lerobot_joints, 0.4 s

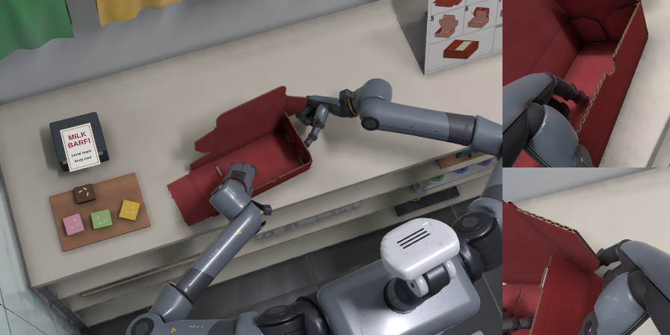R joints 42 67 -57 111 92 -34 66, 548 -80 77, -29 82 -49, 90 7 -43, 66, tips 17 -9 122, 29 104 124, 6 44 75, -13 40 67. L joints 25 60 -52 128 39 -57 36, 469 98 17, -9 -3 -100, -81 58 6, 66, tips 18 8 122, 29 -104 124, 6 -44 75, -13 -40 67. Torso joints 670. Base. Camera -21 435 1779, 29 -20 -94, -42 -91 6
{"right_j1.pos": 41.6, "right_j2.pos": 66.6, "right_j3.pos": -56.9, "right_j4.pos": 111.2, "right_j5.pos": 92.0, "right_j6.pos": -33.8, "right_j7.pos": 66.3, "right_grip.pos": 69, "right_thumb_x.pos": 17.2, "right_thumb_y.pos": -8.5, "right_thumb_z.pos": 122.0, "right_index_x.pos": 28.9, "right_index_y.pos": 104.5, "right_index_z.pos": 123.6, "right_middle_x.pos": 5.6, "right_middle_y.pos": 44.0, "right_middle_z.pos": 74.9, "right_ring_x.pos": -13.1, "right_ring_y.pos": 40.3, "right_ring_z.pos": 66.9, "left_j1.pos": 25.4, "left_j2.pos": 59.9, "left_j3.pos": -52.5, "left_j4.pos": 128.0, "left_j5.pos": 39.2, "left_j6.pos": -57.1, "left_j7.pos": 36.0, "left_grip.pos": 68, "left_thumb_x.pos": 17.6, "left_thumb_y.pos": 8.3, "left_thumb_z.pos": 121.8, "left_index_x.pos": 28.9, "left_index_y.pos": -104.1, "left_index_z.pos": 124.1, "left_middle_x.pos": 5.6, "left_middle_y.pos": -43.7, "left_middle_z.pos": 75.1, "left_ring_x.pos": -13.1, "left_ring_y.pos": -40.2, "left_ring_z.pos": 67.0, "t1.pos": 670.2, "forward.pos": 0.0, "left.pos": 0.0, "turn_left.pos": 0.0}

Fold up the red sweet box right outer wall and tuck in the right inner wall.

{"right_j1.pos": 35.9, "right_j2.pos": 65.8, "right_j3.pos": -59.5, "right_j4.pos": 119.3, "right_j5.pos": 49.9, "right_j6.pos": -31.8, "right_j7.pos": 105.0, "right_grip.pos": 52, "right_thumb_x.pos": 19.1, "right_thumb_y.pos": -7.6, "right_thumb_z.pos": 122.8, "right_index_x.pos": 27.7, "right_index_y.pos": 92.6, "right_index_z.pos": 126.2, "right_middle_x.pos": 5.6, "right_middle_y.pos": 44.0, "right_middle_z.pos": 74.2, "right_ring_x.pos": -13.1, "right_ring_y.pos": 40.2, "right_ring_z.pos": 67.0, "left_j1.pos": 27.3, "left_j2.pos": 58.6, "left_j3.pos": -54.6, "left_j4.pos": 125.4, "left_j5.pos": 42.2, "left_j6.pos": -60.6, "left_j7.pos": 34.9, "left_grip.pos": 53, "left_thumb_x.pos": 17.3, "left_thumb_y.pos": 8.2, "left_thumb_z.pos": 121.8, "left_index_x.pos": 25.9, "left_index_y.pos": -79.2, "left_index_z.pos": 128.1, "left_middle_x.pos": 5.6, "left_middle_y.pos": -43.7, "left_middle_z.pos": 75.0, "left_ring_x.pos": -12.9, "left_ring_y.pos": -39.7, "left_ring_z.pos": 67.1, "t1.pos": 668.7, "forward.pos": 0.0, "left.pos": 0.0, "turn_left.pos": 0.0}
